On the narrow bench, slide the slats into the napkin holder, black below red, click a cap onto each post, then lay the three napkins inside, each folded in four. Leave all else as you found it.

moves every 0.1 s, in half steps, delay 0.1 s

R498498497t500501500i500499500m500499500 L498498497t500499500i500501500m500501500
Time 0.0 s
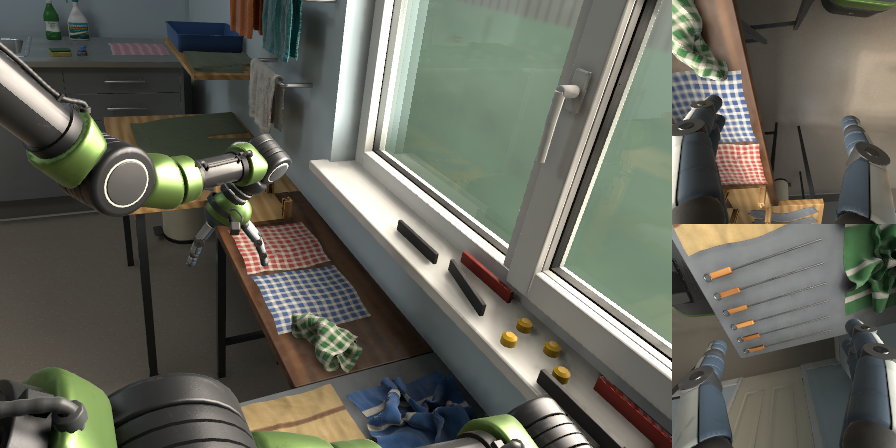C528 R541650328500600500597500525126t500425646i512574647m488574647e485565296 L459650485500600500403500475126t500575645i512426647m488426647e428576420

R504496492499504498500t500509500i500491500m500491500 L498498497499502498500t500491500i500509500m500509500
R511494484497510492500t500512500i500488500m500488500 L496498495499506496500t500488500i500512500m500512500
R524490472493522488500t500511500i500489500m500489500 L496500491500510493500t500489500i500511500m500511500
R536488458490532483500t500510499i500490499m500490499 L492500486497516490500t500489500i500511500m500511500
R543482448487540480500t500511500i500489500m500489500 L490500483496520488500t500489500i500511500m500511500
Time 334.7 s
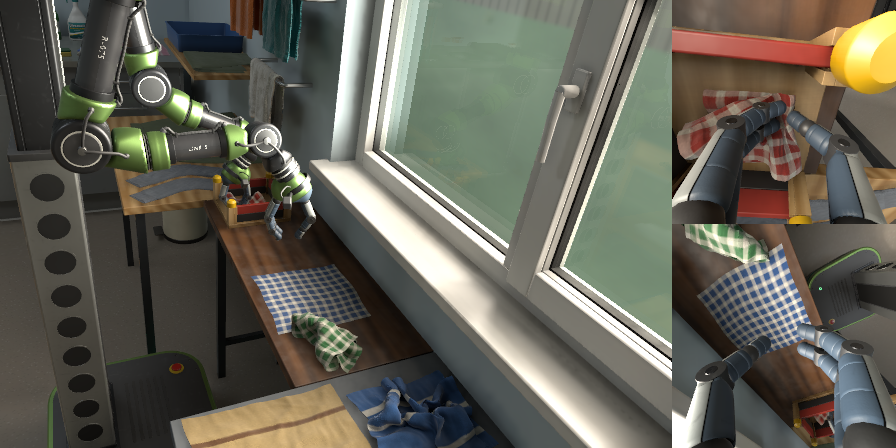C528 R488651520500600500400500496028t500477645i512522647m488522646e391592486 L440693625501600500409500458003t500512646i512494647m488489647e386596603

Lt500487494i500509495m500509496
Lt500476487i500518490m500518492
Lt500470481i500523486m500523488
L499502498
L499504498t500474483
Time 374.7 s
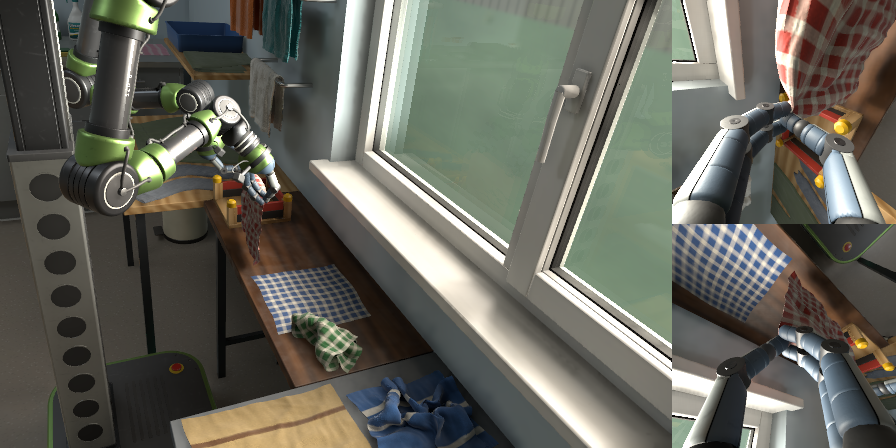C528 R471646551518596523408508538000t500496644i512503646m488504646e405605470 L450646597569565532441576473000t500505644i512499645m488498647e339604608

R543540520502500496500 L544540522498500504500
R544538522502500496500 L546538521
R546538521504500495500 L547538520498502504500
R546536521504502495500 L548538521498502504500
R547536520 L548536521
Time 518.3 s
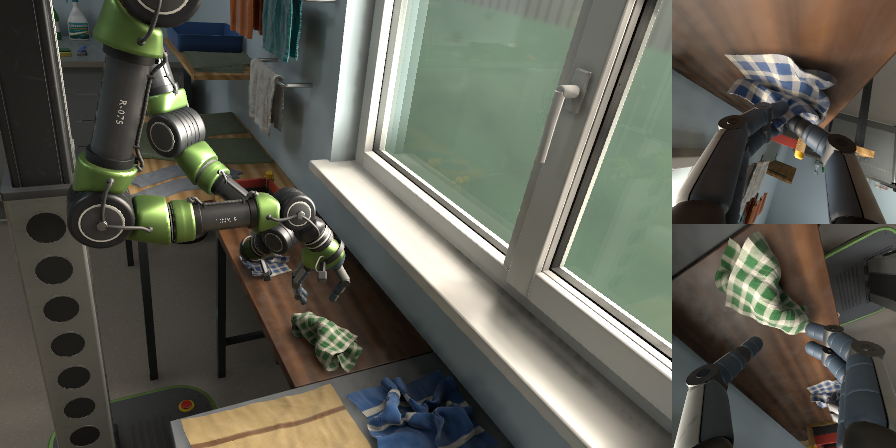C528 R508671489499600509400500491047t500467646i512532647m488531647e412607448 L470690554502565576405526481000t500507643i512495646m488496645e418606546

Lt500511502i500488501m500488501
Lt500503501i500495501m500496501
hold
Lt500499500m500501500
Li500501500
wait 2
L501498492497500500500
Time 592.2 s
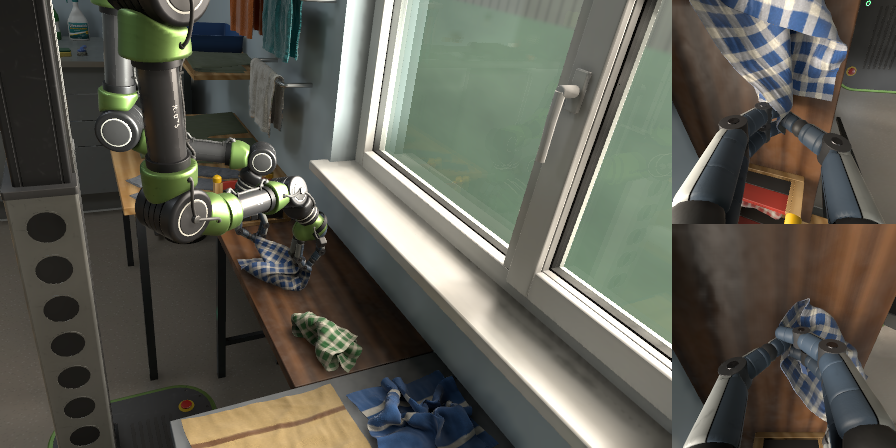C528 R500685541500600500413500450000t500498644i512500644m488508647e439611461 L463683567527596510410529468000t500503644i512497646m488496646e380610558

R479412516498528501500 L504412542513496468500
R477412520500532500500 L505414546511496472500
R474414522500534500500 L504416552511494474500
R472416523500536500500 L505416554511494474500
R472418523500536500500 L505418554511494474500
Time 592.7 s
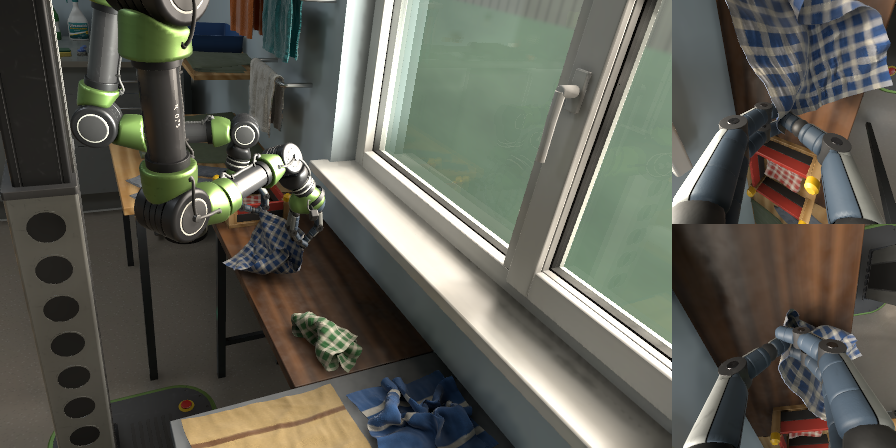C528 R496668544500600500406500467000t500498644i512500644m488508647e439611462 L465666576547587518419550469000t500504644i512497646m488496646e368608555

R471416524500536500500 L507418555511494474500
R471416524500536500500 L505418554509494476500
R471416522498536501500 L505418554510494477500
R474422522498534501500 L506422551510496477500
R476428518498532501500 L505428546510496480500
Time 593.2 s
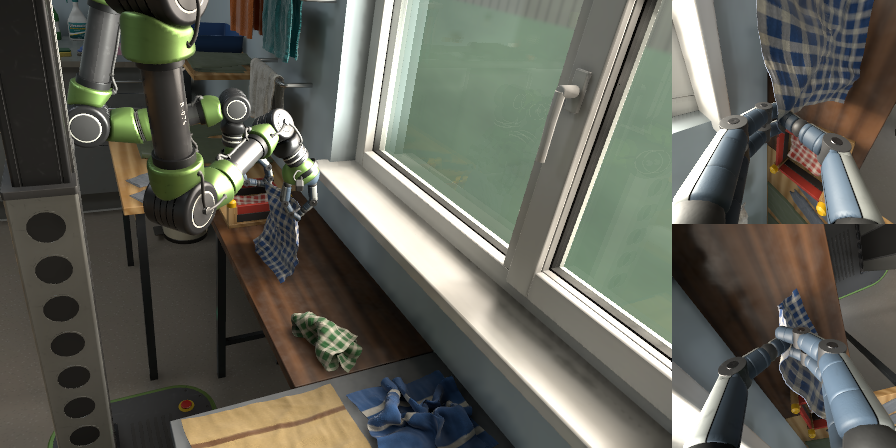C528 R491652549500600500400500491000t500498644i512500644m488508647e441610468 L466649587559576525430565470000t500504644i512497646m488496646e365607550

R480440517500526500500 L503442538510496483500
R484454512500520500500 L503454528508496487500
R488472507 L500472517
hold
L498494501
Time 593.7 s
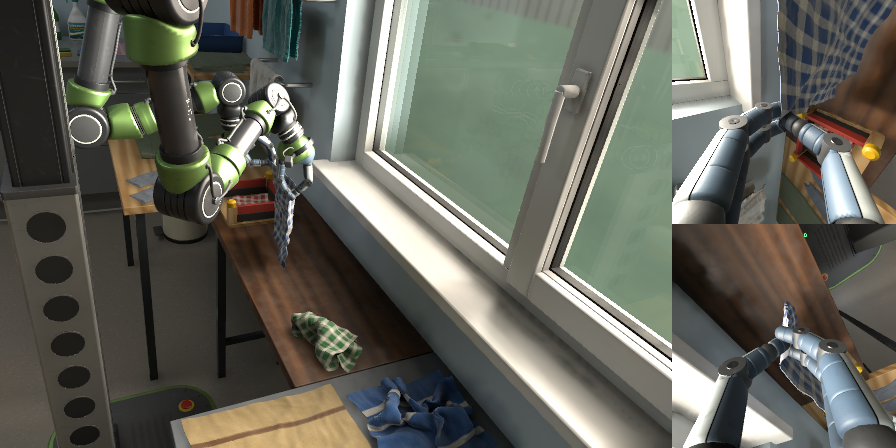C528 R487641552500600500400500508000t500498644i512499644m488508647e443609475 L468638594567568530438573472000t500504644i512497646m488496646e365606547

R499498498500502500500
hold
hold
hold
hold
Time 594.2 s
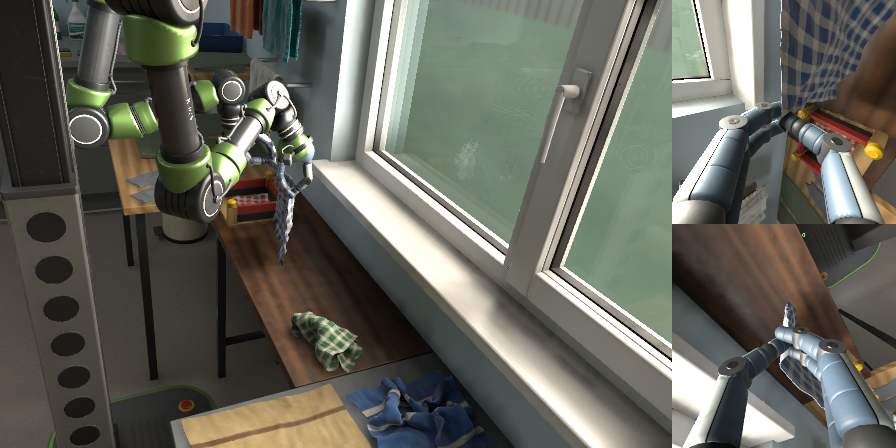C528 R487640552500600500400500509000t500498644i512499644m488508647e443609476 L468638595567568531438574472000t500504644i512497646m488496646e365606547

R499498496
L498500497
hold
hold
L498498497
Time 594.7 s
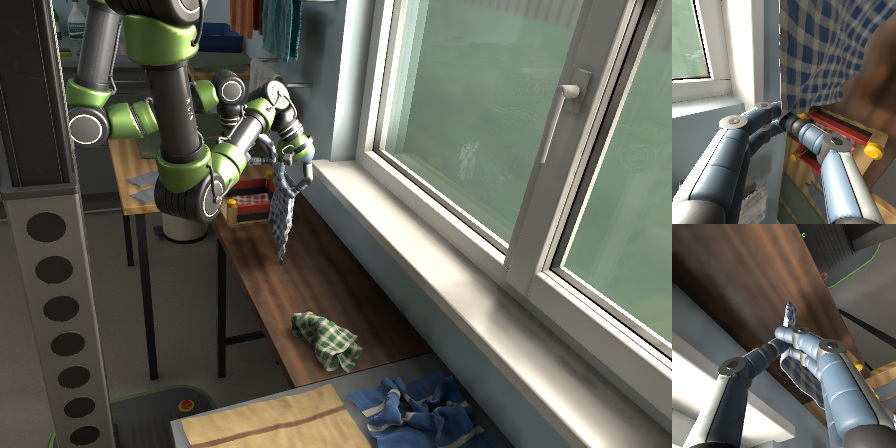C528 R487640552500600500400500509000t500498644i512499644m488508647e443609476 L468638595567568531438574472000t500504644i512497646m488496646e365606547

hold
hold
hold
hold
hold
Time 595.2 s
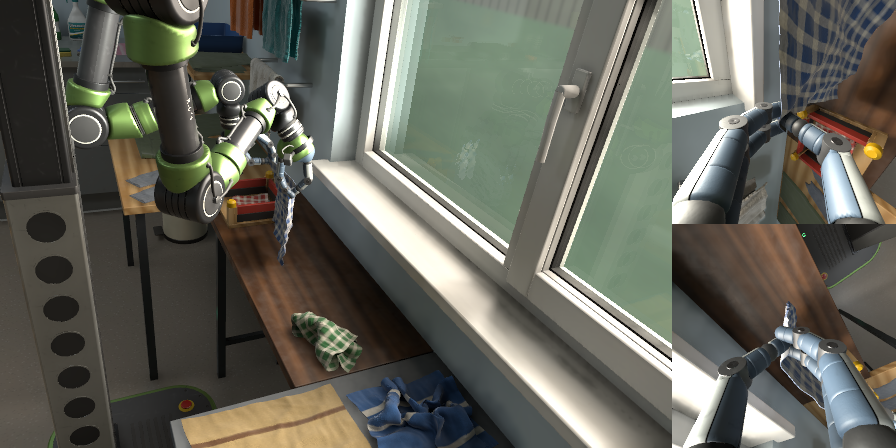C528 R487640552500600500400500509000t500498644i512499644m488508647e443609475 L467638595567568531438574472000t500504644i512497646m488496646e365606547

hold
hold
hold
hold
hold
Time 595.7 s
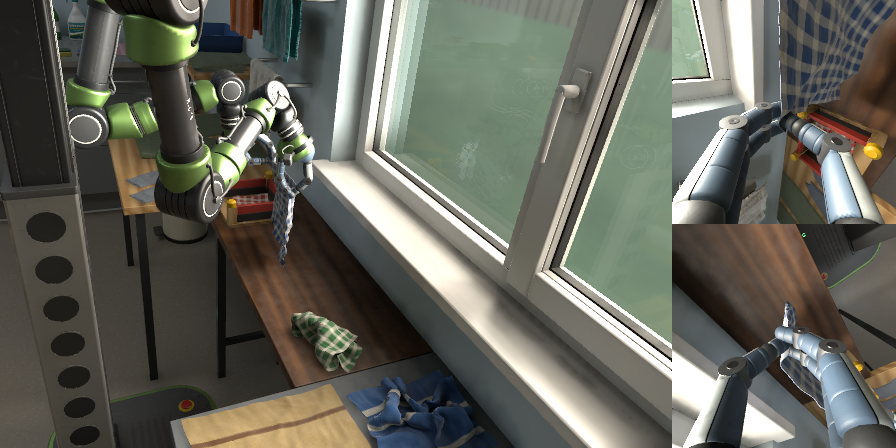C528 R487640552500600500400500509000t500498644i512499644m488508647e443609475 L467638595567568531438574472000t500504644i512497646m488496646e365606547

hold
hold
L500498497
R502500496 B499501500
R505500496 L505498496 B498501500
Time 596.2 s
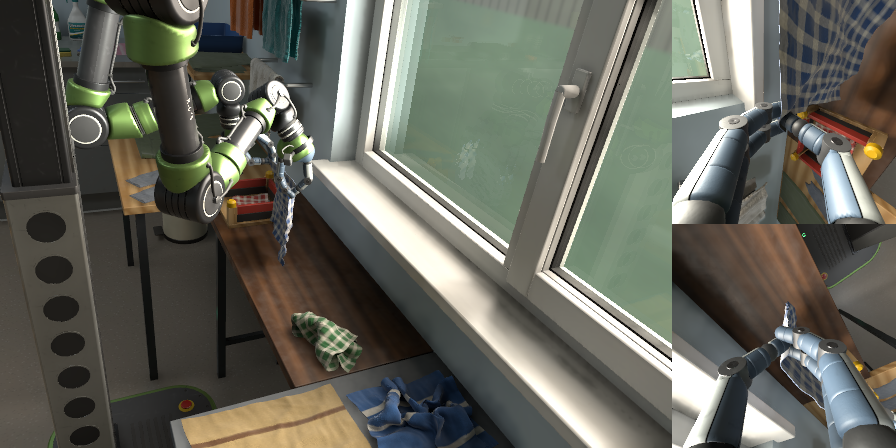C528 R487640552500600500400500509000t500498644i512499644m488508647e443609476 L468638595567568531438574472000t500504644i512497646m488496646e365606547

R508498497 L506500498 B497502500
R508498497 L508500497 B496502500
R510498497 L510500497 B495503500
R513500498 L515498496 B494504500
R518498497 L518498497 B493504500
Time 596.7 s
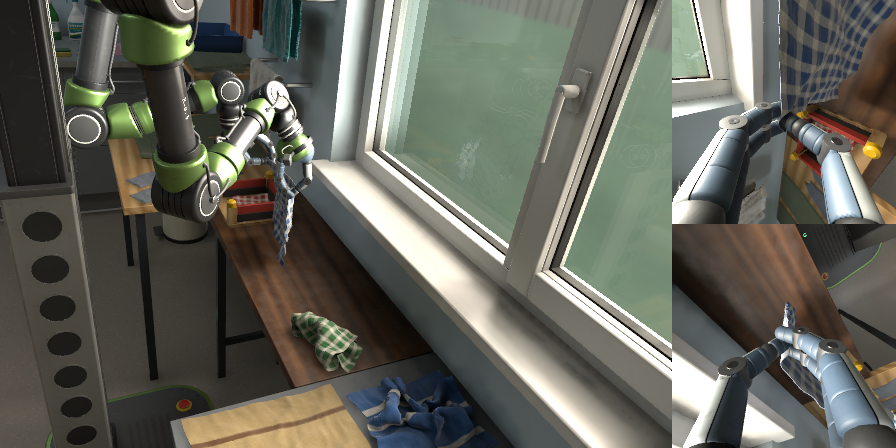C528 R487640552500600500400500509000t500498644i512499644m488508647e441609476 L467638595567568531438574472000t500504644i512497646m488496646e364607548

R519498496 L520498497 B492504500
R521498494 L522498496 B492505500
R525500494 L524498495 B492506500
R526500495 L525498494 B491506500
R529500496 L528498494 B490506500
